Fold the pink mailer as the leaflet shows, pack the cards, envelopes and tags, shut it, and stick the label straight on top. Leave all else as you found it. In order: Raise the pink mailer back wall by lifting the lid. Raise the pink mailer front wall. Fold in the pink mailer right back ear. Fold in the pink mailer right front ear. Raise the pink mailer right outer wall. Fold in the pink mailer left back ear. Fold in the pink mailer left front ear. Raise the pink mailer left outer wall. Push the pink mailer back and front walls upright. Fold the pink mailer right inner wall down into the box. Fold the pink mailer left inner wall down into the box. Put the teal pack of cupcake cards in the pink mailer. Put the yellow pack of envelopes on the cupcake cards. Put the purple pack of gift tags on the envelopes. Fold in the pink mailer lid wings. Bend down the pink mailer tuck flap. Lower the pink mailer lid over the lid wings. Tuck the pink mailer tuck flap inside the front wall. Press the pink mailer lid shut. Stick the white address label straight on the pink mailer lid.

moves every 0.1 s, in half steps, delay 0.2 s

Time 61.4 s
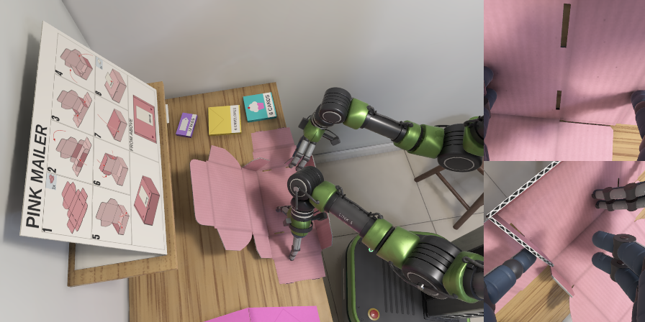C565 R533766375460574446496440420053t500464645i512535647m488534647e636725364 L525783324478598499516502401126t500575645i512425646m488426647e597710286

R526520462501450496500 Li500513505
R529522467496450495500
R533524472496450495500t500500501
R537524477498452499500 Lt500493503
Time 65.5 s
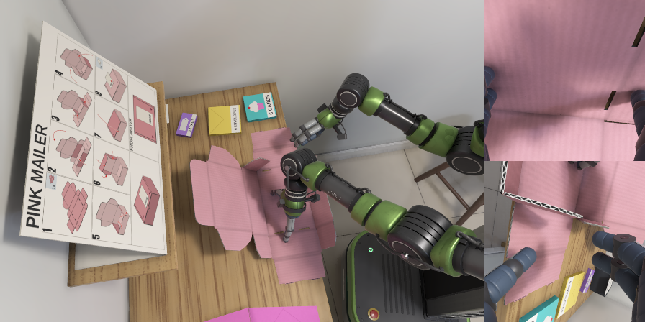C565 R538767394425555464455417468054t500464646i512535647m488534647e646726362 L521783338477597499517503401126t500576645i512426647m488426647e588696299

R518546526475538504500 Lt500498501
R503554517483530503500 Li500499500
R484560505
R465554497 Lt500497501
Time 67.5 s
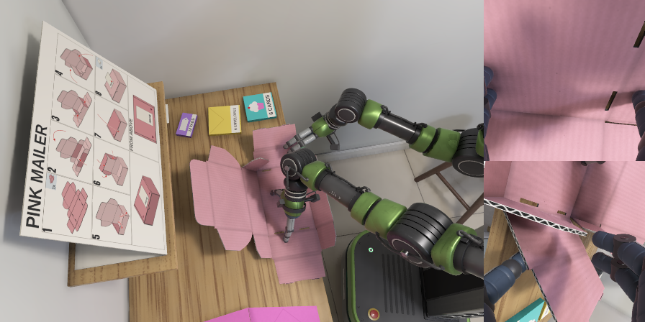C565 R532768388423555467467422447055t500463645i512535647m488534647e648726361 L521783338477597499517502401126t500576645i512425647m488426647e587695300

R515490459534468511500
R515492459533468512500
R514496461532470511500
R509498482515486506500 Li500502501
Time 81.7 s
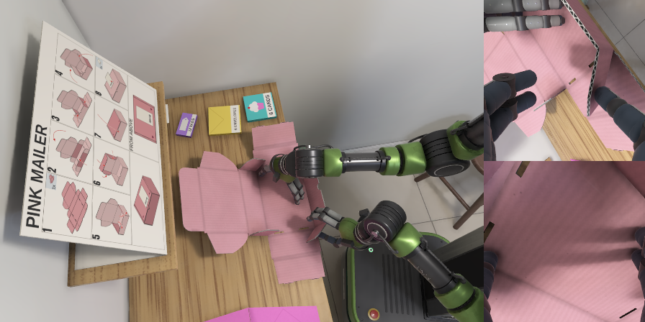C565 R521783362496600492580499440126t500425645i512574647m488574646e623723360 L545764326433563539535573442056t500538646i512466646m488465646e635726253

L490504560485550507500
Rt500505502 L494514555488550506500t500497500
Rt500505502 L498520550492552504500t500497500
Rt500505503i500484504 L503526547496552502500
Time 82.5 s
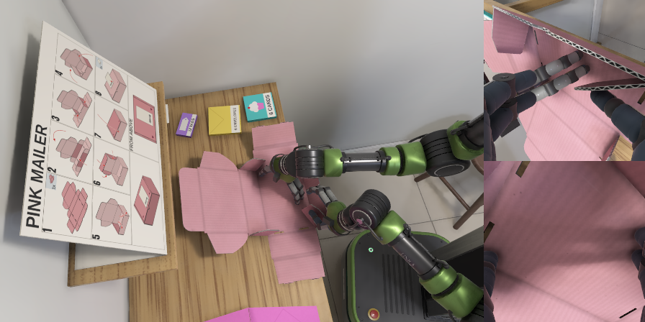C565 R521783362495600492580499440126t500424646i512574646m488574646e623723360 L545768343457565563494568427052t500534645i512466646m488465646e629725259

L523528522494534511500
Rt500506502 L523524517493528512500
L520520513493520512500t500501501
L507506500496504505500t500502501
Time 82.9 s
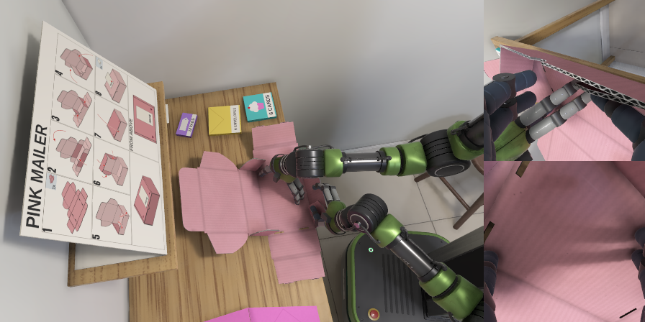C565 R521783362495600492580499440126t500425646i512574646m488574646e624723360 L548772347467564570476566428052t500535645i512466646m488465646e630726259

L492492491501484496500
Ri500483506 L477478483507468488500
L471470479508460486500t500502500
L472466474507458488500
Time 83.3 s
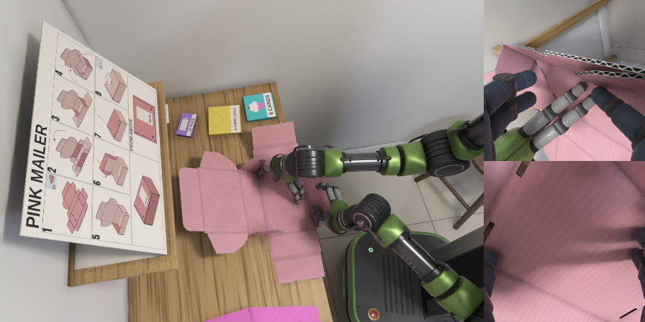C565 R521783362495600492580499440126t500425646i512574646m488574646e623723360 L548772347465564568477565427054t500536646i512466646m488465646e630726258

L475466469504456491500
L482468467502456494500
Rt500505502 L489470464501454498500
L494468461503454500500
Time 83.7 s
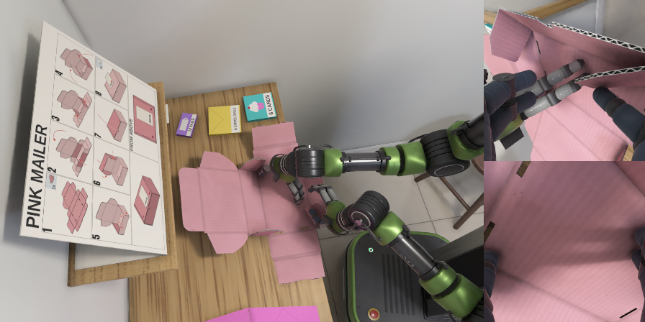C565 R521783362495600492580499440126t500425646i512574647m488574646e623723360 L544767342454564561498568427055t500537646i512466646m488465646e629725259

L498466459505454496500t500499500
L502458454508456496500
Ri500483505 L505450449509458494500
L508438446512458494500
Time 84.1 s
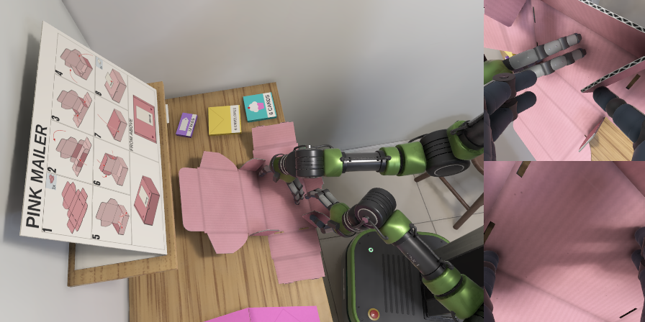C565 R521783362495600492580499440126t500425646i512574647m488574646e623723360 L543761336441564550516569430054t500537646i512466646m488465646e631726258

L508432446512462494500
L505448459509472494500
Rt500505501 L503470475
hold
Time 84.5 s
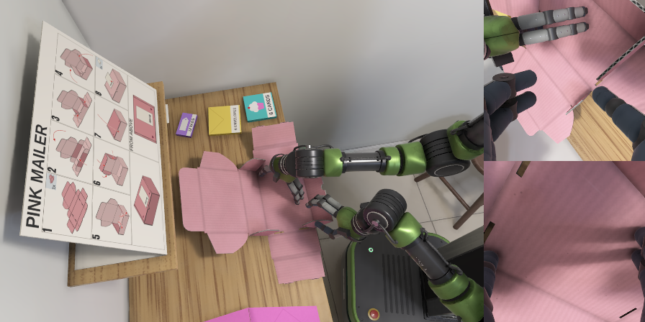C565 R521783362495600492580499440126t500425646i512574647m488574646e623723360 L544752327434563541532573439054t500536646i512466646m488465646e633726256

L500496497500498500500
hold
hold
Rt500506503i500483504 L508512493507488500500
L515526486515476503500
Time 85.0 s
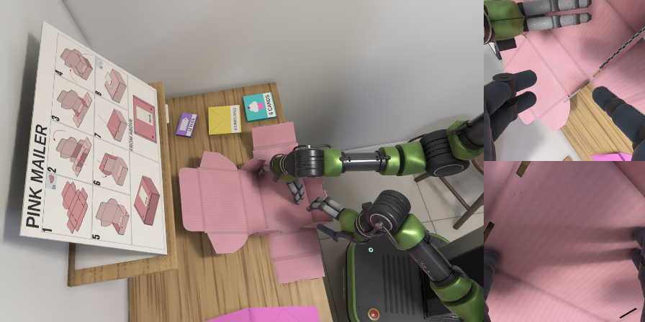C565 R521783362496600492580498440126t500425645i512574647m488574646e623723360 L544751326433563539534573440054t500536646i512466646m488465646e633726255

L521540481522466504500
L524544478524462505500
Rt500506503i500483505 L524546478525460503500
L527546477525460503500
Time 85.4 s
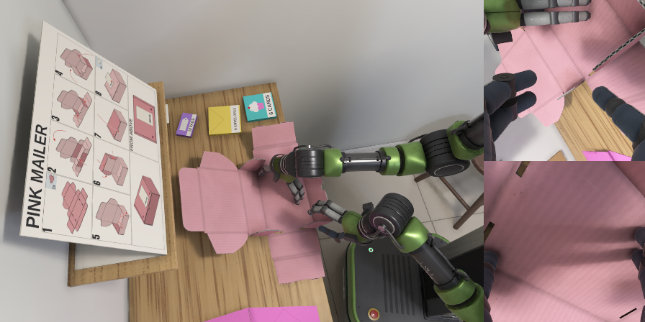C565 R521783362495600492580499440126t500425645i512574646m488574646e623723360 L546754324428560536539577450054t500536646i512466646m488465646e637726251

L525546479525460503500
L525546479525460503500
L524548478525460503500
L524548478525460503500
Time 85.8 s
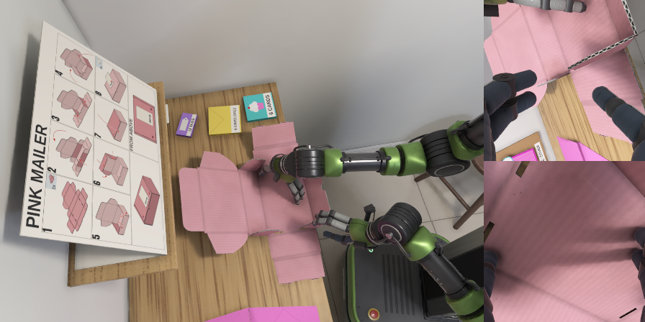C565 R521783362495600492580499440126t500425646i512574646m488574646e623723360 L550761320420554527546583470054t500536646i512466646m488465646e642726245

Ri500483506 L524546478525460503500
L524546478525460503500
L524546478525460503500
L521548478525462503500
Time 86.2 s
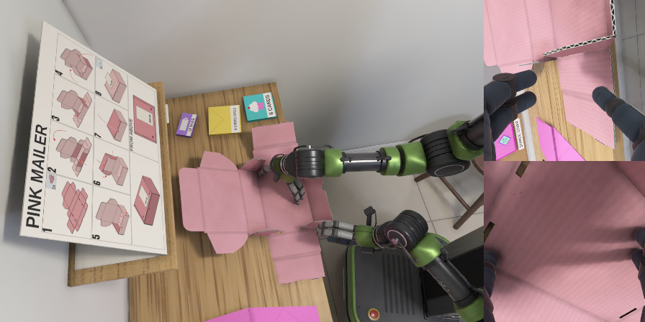C565 R521783362495600492580499440126t500425646i512574646m488574646e623723360 L553768317415550516549587492054t500536646i512466646m488465646e645725241

Rt500506502 L506558482519472501500
L485564487512482501500
L463556490
L450538490
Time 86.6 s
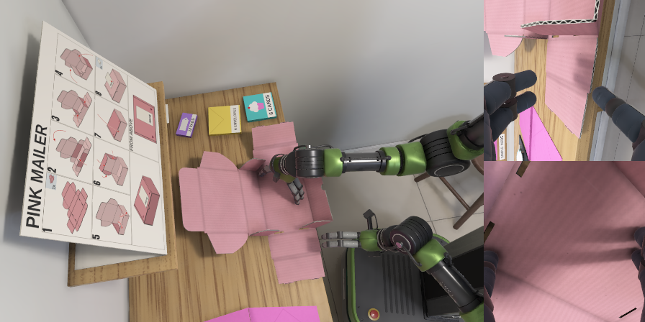C565 R521783362495600492580499440126t500425646i512574647m488574646e623723360 L556776313412547505547587511054t500536646i512466646m488465646e646725239

L447514491501502498500
L453492493500506497500
Ri500483505 L462474497495512496500
L475460504491518496500
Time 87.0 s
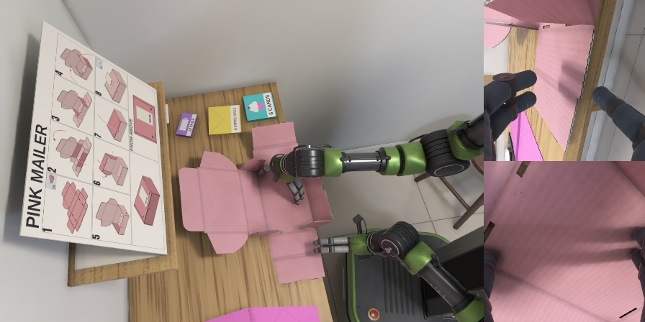C565 R521783362496600492580499440126t500425645i512574647m488574646e623723360 L549781312412547504547587514054t500536646i512466646m488465646e644725243

L482456511484526495500
L484454518476532495500
L485458524471534496500
L486460529468536499500t500496499
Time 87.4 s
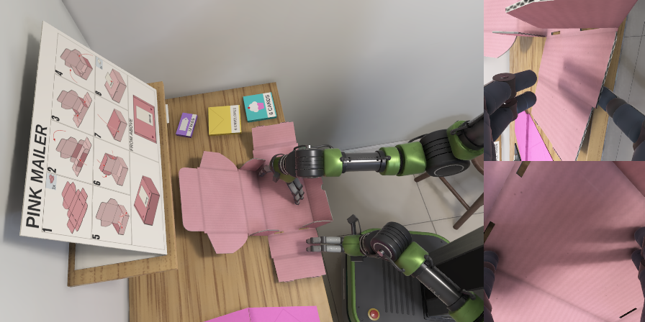C565 R521783362496600492580499440126t500425645i512574647m488574646e623723360 L545776312414549510550587504056t500538646i512466646m488465646e643726245

L491466533466536499500
L494470535464536501500t500495499
L497474538466536502500
L498478536465536504500
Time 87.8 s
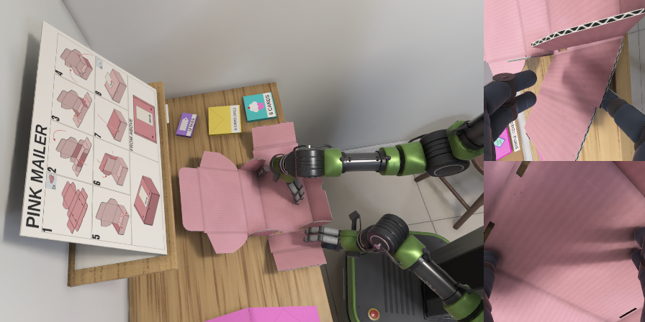C565 R521783362496600492580499440126t500425645i512574647m488574646e623723360 L543770317417553518549585480056t500538645i512466646m488465646e640726248

L500482537465538504500t500495499
Rt500506503i500484504 L499484539465538504500t500495500
L500486540465536504500t500495500
L501490543466536505500
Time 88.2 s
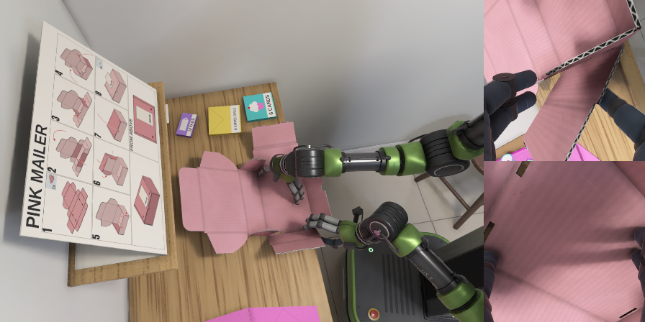C565 R521783362496600492580499440126t500425645i512574647m488574646e623723360 L543767322420555524541580456055t500537645i512466646m488465646e636726252

L501492543466536505500
L502494541471534506500
Ri500484505 L501498518486516502500
L499502494506494499500
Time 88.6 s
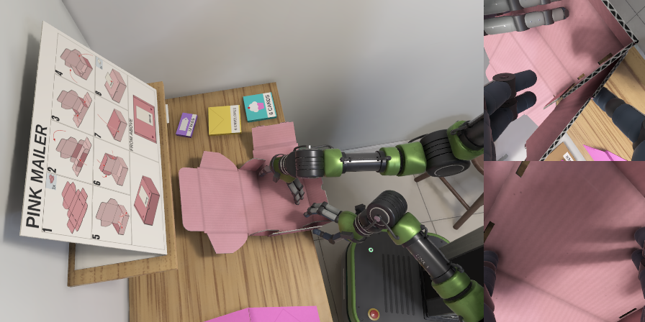C565 R521783362495600492580499440126t500425646i512574646m488574646e623723360 L544766329424557529528571435053t500536645i512466646m488465646e633726256

L499504474521476495500
L497506463529468494500
Rt500506502 L500508460534464495500
L498512459534464495500t500499500
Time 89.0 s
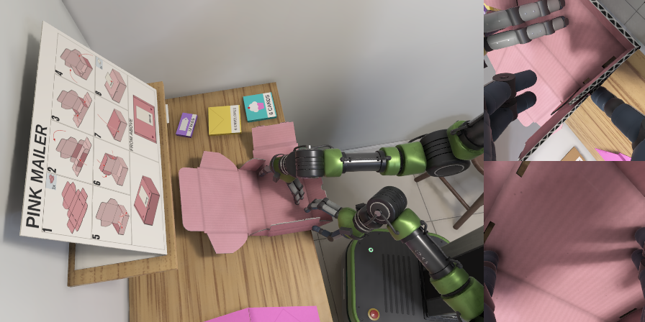C565 R521783362495600492580499440126t500425646i512574646m488574646e623723360 L544766328423557529530571437052t500534645i512466646m488465646e634726255

L499514462535462496500
L500516463535464496500t500501500
Rt500506502 L508518466535464496500
Ri500484506 L518518469534464498500
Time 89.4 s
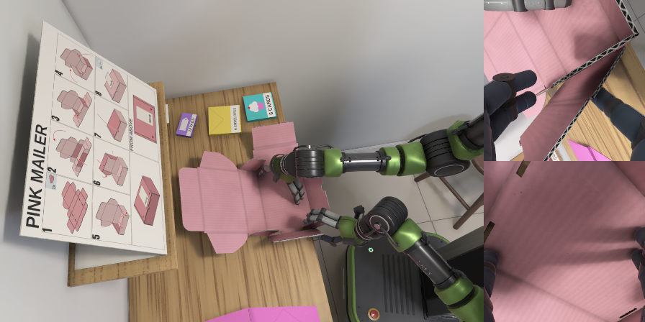C565 R521783362495600492580499440126t500425646i512574646m488574646e623723360 L543767322420555524542580457051t500534645i512466646m488465646e637726251

L544514478531468498500t500501500
Rt500506502i500483506 L565510486527472497500t500502500
L561506495518482499500
R506518499i500483505 L540502497
